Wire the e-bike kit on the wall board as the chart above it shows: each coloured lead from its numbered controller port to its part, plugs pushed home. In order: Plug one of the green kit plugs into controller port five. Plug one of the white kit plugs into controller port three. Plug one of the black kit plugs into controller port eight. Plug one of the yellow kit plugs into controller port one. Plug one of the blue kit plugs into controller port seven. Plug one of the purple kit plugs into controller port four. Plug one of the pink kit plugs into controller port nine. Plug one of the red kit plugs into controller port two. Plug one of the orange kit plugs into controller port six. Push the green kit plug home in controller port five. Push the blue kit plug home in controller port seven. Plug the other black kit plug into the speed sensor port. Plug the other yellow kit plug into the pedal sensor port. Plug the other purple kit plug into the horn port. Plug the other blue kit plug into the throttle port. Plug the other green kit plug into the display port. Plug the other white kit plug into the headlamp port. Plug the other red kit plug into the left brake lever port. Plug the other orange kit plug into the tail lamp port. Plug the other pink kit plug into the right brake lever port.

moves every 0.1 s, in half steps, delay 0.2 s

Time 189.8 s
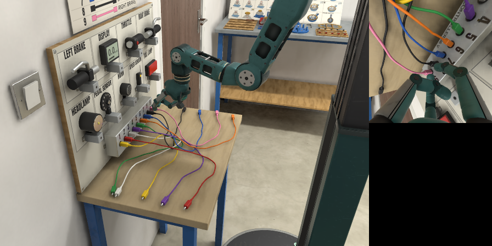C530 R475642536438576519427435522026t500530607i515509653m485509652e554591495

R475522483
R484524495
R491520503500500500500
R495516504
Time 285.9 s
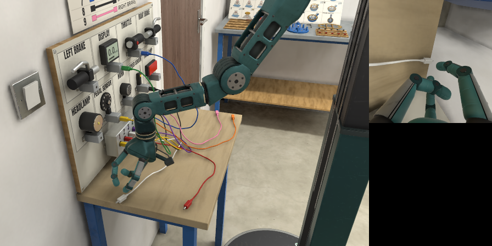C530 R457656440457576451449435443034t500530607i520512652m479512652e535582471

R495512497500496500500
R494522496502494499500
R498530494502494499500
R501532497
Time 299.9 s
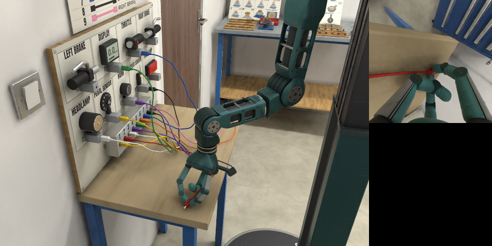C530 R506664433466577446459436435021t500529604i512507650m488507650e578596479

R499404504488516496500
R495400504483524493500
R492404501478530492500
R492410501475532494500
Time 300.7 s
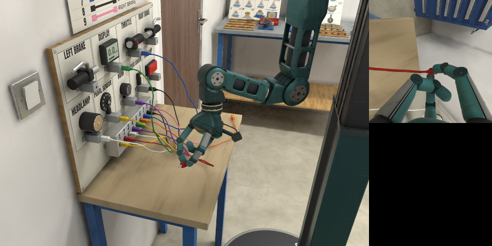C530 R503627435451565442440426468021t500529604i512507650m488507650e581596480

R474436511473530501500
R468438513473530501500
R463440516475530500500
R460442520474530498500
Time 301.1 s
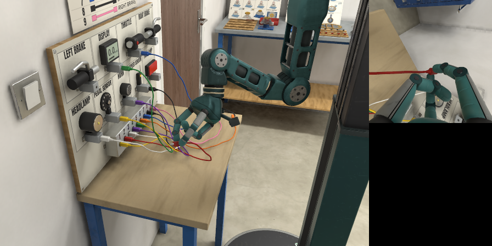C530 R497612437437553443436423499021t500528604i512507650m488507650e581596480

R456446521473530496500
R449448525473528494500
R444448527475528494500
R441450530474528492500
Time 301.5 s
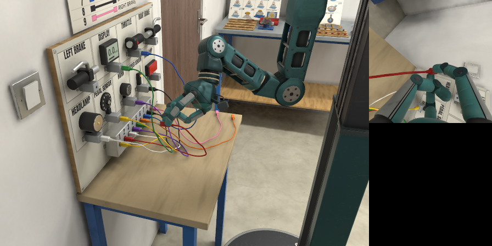C530 R489602442428546448437426523021t500529604i512507650m488507650e576596480

R437452532473528490500
R433452533475528487500
R429452532476526485500
R421456535477526482500
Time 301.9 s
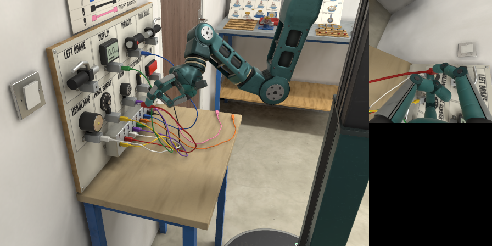C530 R476591448421542455439437548021t500529604i512507650m488507650e564594481

R417466536480526479500
R421484528485522482500
R433500520490516489500
R450508515494508496500
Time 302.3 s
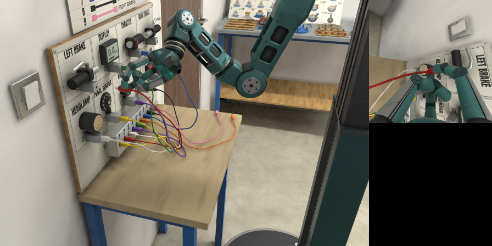C530 R459585456420547462441454567021t500528604i512507650m488507650e547589483

R466506511497504499500
R481502506
hold
hold
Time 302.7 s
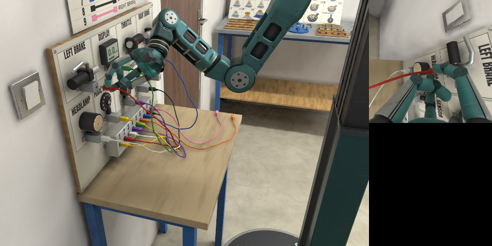C530 R451586458420548464443457570021t500529604i512507650m488507650e542587485

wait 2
R496500499499500498500
R490502501
R488502502
R489502504499500498500
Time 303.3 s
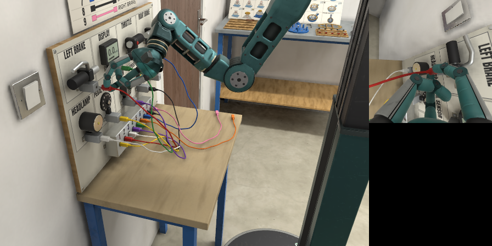C530 R450586458420549464443458570021t500528604i512507650m488507650e541586485

R487500504
R485500505
R478500505
R475502506
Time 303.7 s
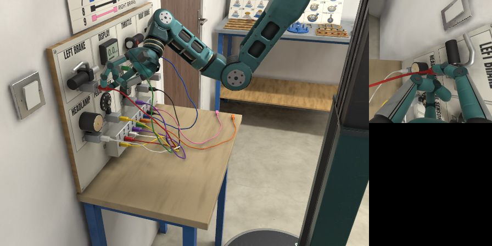C530 R448586458421549464442458570021t500529604i512507649m488507649e539585485

R468504506t500500501
R465504508t500501502
R466504505
hold
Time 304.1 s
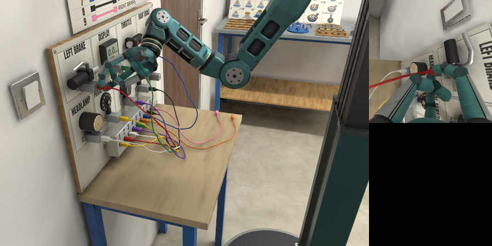C530 R446586459421549464442458570020t500529604i512507649m488507649e537584486

R482502504t500499498
R490502501
R490502501
hold
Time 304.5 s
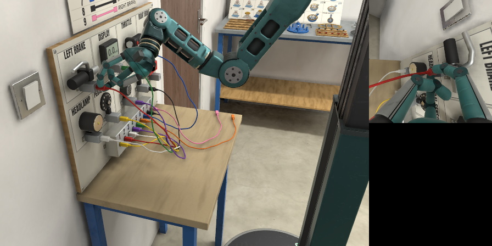C530 R446586459421549464442458570020t500529604i511507648m488507649e537584485

hold
hold
Rt500501501i506504499m494504499
Rt500501502
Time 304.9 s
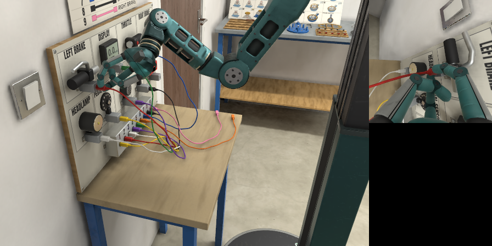C530 R446586459421549464442458570020t500528603i511507649m488507649e538584485

Rt500501502i506504499
R496500501i506504498m494504498
Rt500499498i506504502m494503502
Ri503502503m497501503
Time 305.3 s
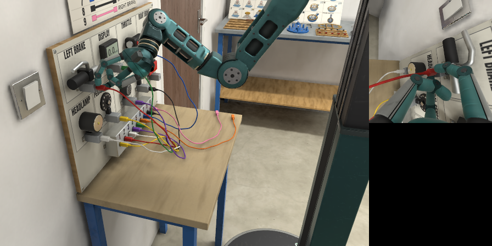C530 R444587460421549464442458570030t500529606i517510647m482510648e537584485

Ri498499503m502499503
Ri498499502m502499502
Ri499500502m501500502
Ri501500502
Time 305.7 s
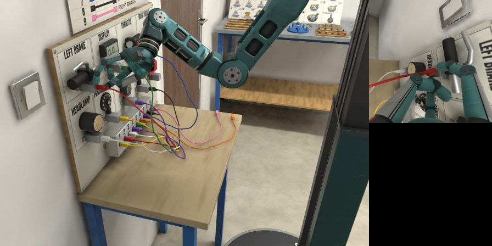C530 R445586459421549464442458570033t500528603i520512650m480512650e537584485

Rt500501501i501501503m499501503
Rt500501502
R501500502t500501502i501501503m498501503
R516490509t500500502i503502502
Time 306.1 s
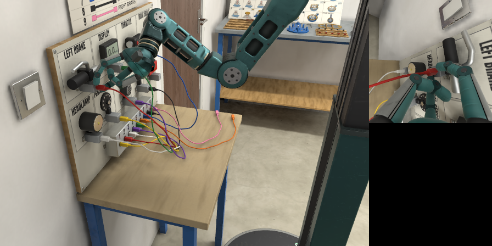C530 R445586459421549464442458570033t500529604i519511652m480511653e537584485

R537480517m497502501
R571478516498506501500t500500501i501501500m499500499
R599486511497512503500i499500498m501500498
R592492505497512503500
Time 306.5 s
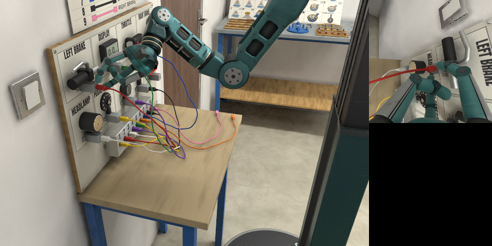C530 R453583462420549465444459571037t500529606i522513654m478513654e542587486

R551496502
hold
R494504500
R496502501
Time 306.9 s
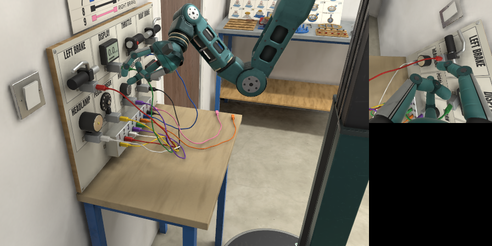C530 R465582463417547469448459575035t500529607i521512652m479512652e552591485

R517500501500502500500
R545500502498506501500
R572504508489504499500
R589512519477500499500
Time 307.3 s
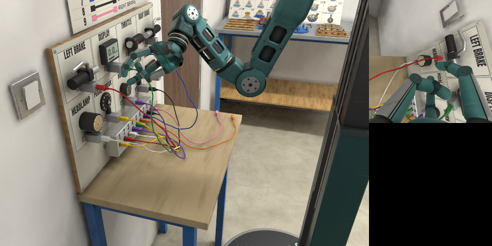C530 R468582463417547470449459576035t500529607i521512652m479512652e555592485

R594522534469498502500
R590532548468502506500
R585536558476510510500
R582542561484520514500
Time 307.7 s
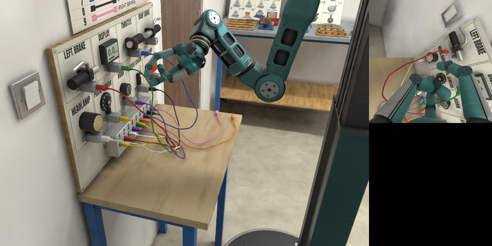C530 R484585468417541463450471581035t500530607i521512652m479512652e575596482

R575544561496528514500
R567544562506532511500
R559544564511534507500
R556546566514536504500
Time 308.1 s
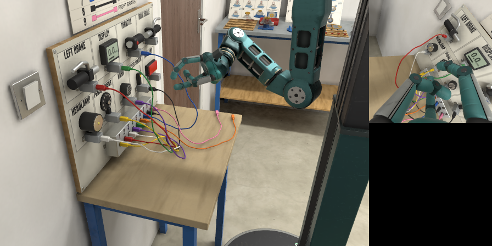C530 R500593480409530473465475590035t500529607i521512652m479512652e593594467

R552546567516536499500
R549544566518536492500
R547544566519534487500
R547544566518534485500
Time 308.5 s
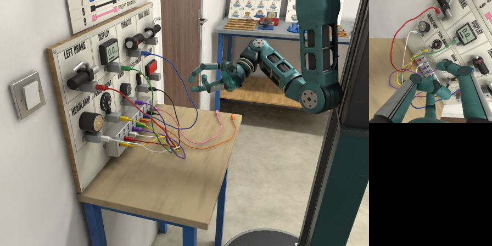C530 R512602494405530498487465593035t500530607i521512652m479512652e593590452

R546544567517530482500
R543542566513528475500
R541542564509526470500
R541540564506524468500
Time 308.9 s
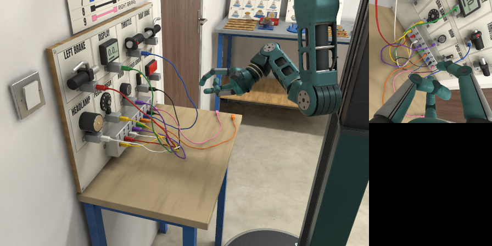C530 R521611508411538523503455589035t500529607i521512652m479512652e588589447

R537538559506522466500
R533534554504522467500
R525530544504520467500
R521526537503520465500
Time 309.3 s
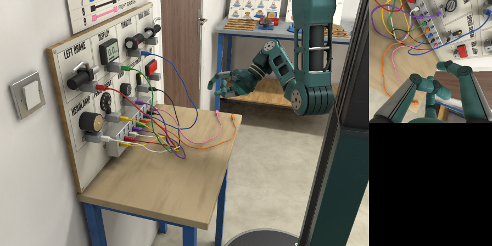C530 R530619521426556538506450586035t500530607i521512652m479512652e587591451

R520524534503520465500
R518522534503520465500
R518524534503518465500
R518524534503518465500
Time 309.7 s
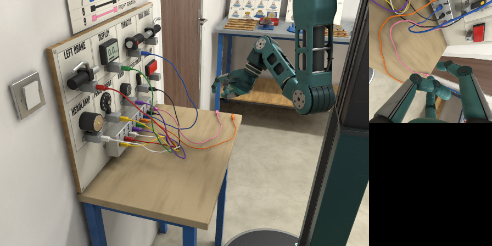C530 R535625529447570548506447584035t500529607i521512652m479512652e590593458

R522534541502520468500
R528546554499524471500
R534556563497528473500
R535562566500530475500
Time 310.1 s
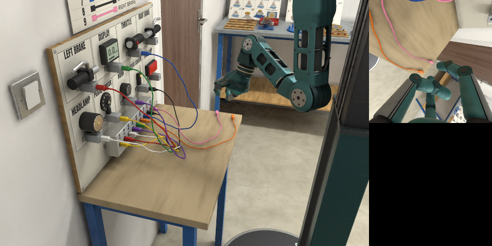C530 R540632537472579555505444583035t500530607i521512652m479512652e588595467

R532568563505532477500
R527570556508532480500
R519562544509528484500
R511550532508522487500
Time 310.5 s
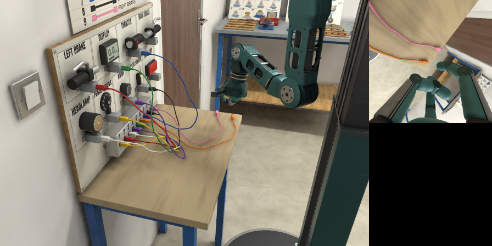C530 R548645551498581559513442580035t500530607i521512652m479512652e583596475

R506538519505516490500
R502528512504512492500
R502516506503508495500
hold
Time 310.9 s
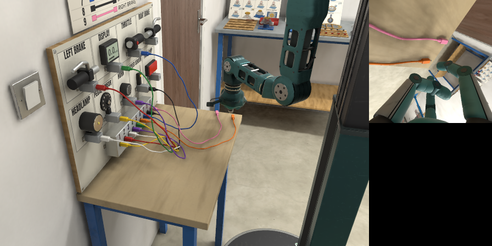C530 R551655557515577562519437575035t500529607i521512652m479512652e581596479

hold
R503506501501488502500
R507512502501476502500
R511516503501470502500
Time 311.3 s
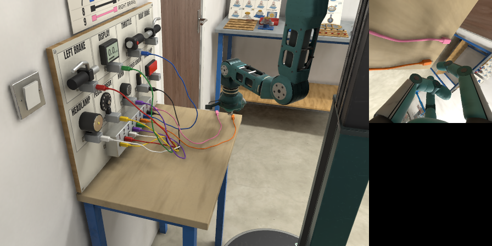C530 R551656557517577562520436574035t500530607i521512652m479512652e581596479

R511516503500472500500
R507524502500482500500
R503528501
R500528500
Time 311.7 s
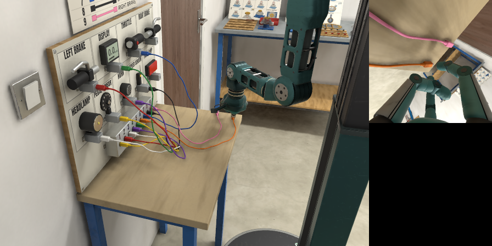C530 R553660558504576564506436576035t500529607i521512652m479512652e582596477

R498520501
R498512501
R500506500
hold
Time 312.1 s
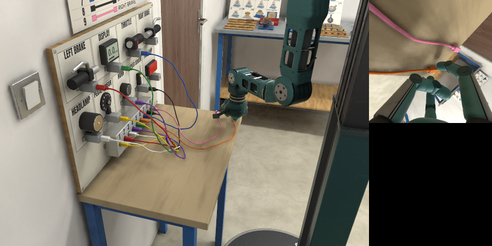C530 R552665558503576564505435576035t500530607i521512652m479512652e582596478

hold
hold
Ri493496500m508496500
Ri486492493m514492493
Ri486492493m514492493
